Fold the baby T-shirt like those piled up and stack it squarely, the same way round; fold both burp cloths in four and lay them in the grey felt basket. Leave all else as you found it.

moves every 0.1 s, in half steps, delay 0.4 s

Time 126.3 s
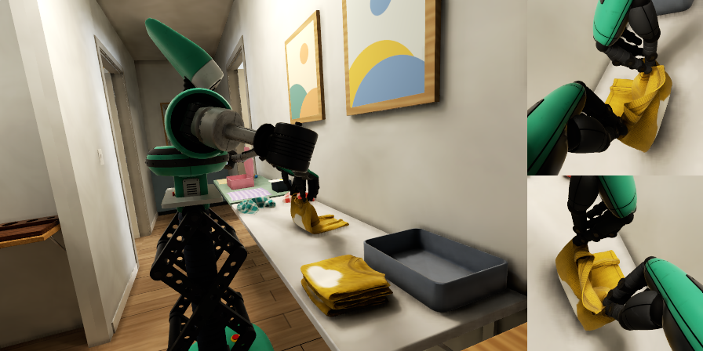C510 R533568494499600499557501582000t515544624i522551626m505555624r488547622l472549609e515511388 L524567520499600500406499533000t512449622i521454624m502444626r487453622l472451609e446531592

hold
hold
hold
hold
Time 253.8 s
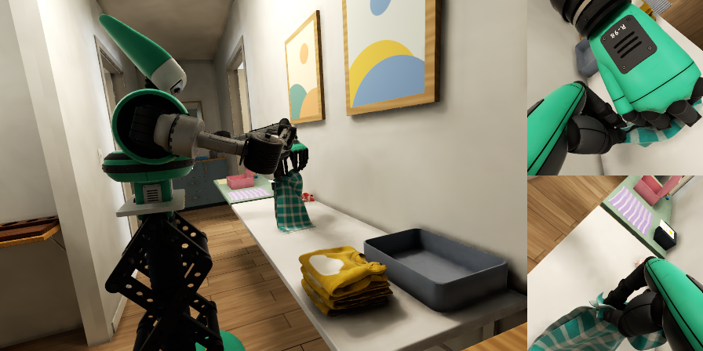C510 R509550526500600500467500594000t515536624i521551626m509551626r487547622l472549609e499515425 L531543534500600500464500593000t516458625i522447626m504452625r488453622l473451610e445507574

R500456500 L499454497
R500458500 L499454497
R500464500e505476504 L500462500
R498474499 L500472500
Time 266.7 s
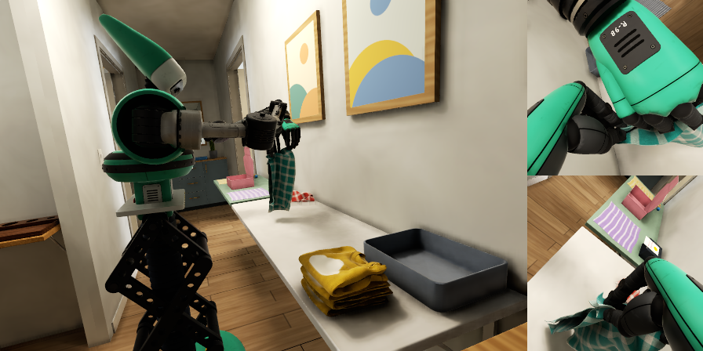C510 R503526544500600500466500594000t515536624i521551626m509551627r487547622l473549609e497500443 L526520551500600500464500593000t516457625i522447626m504452625r488453622l473451610e441495579

hold
hold
hold
hold
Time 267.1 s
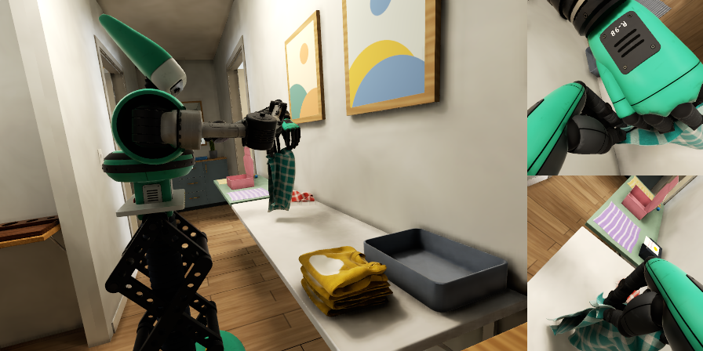C510 R503526544500600500466500594000t515536624i521551626m509551627r487547622l473549609e497500443 L526520551500600500464500593000t516457625i522447626m504452625r488453622l473451610e441495579

hold
hold
hold
hold
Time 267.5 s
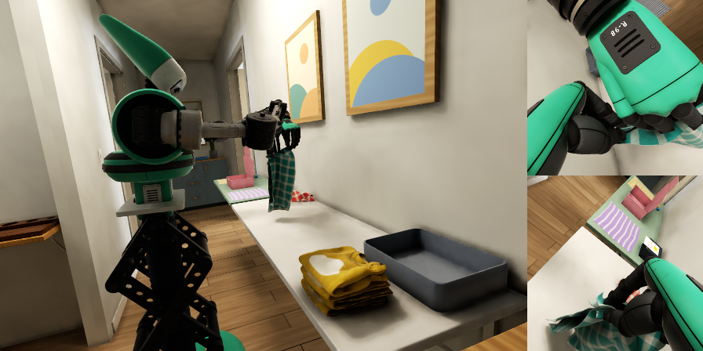C510 R503526544500600500466500594000t515536624i521551626m509551627r487547622l473549609e497500443 L526520551500600500464500593000t516457625i522447626m504452625r488453622l473451610e441495579

hold
hold
hold
hold
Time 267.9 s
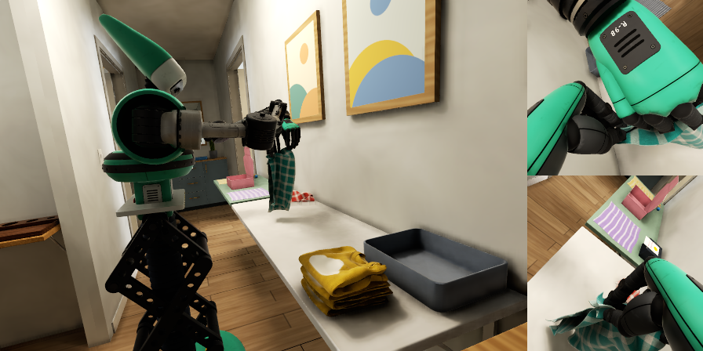C510 R503526544500600500466500594000t515536624i521551626m509551627r487547622l473549609e497500443 L526520551500600500464500593000t516457625i522447626m504452625r488453622l473451610e441495579

hold
hold
hold
hold
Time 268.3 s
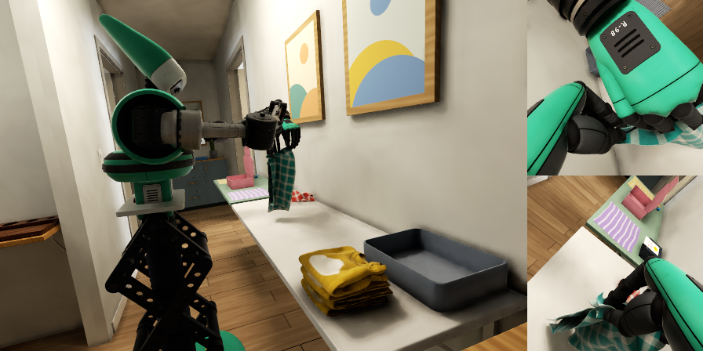C510 R503526544500600500466500594000t515536624i521551626m509551627r487547622l473549609e497500443 L526520551500600500464500593000t516457625i522447626m504452625r488453622l473451610e441495579

hold
hold
hold
hold
hold
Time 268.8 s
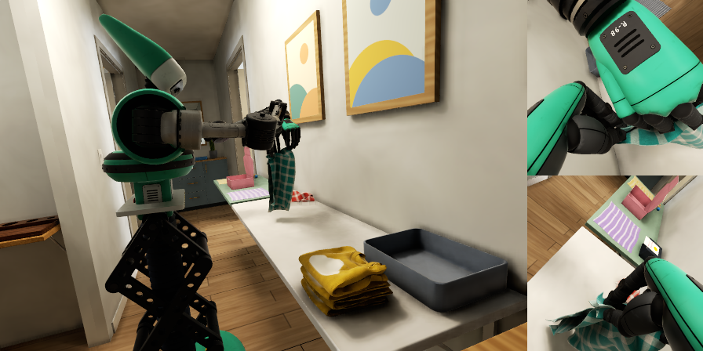C510 R503526544500600500466500594000t515536624i521551626m509551627r487547622l473549609e497500443 L526520551500600500464500593000t516457625i522447626m504452625r488453622l473451610e441495579

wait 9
R501512498 L501510498
R501524496 L501522496
R502536492 L502536492
R504542489 L504540489e497510501
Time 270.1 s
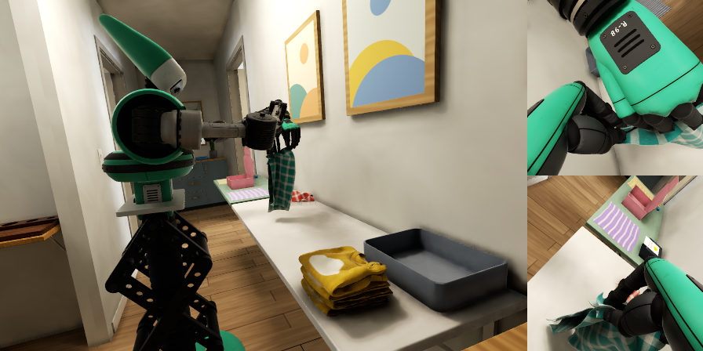C510 R503526544500600500466500594000t515536624i521551626m509551627r487547622l473549609e497500443 L526520551500600500464500593000t516457625i522447626m504452625r488453622l473451610e441495579

R505538483 L505534483
R507530477 L505524477
R510522470 L508518467
R512516462 L512514462
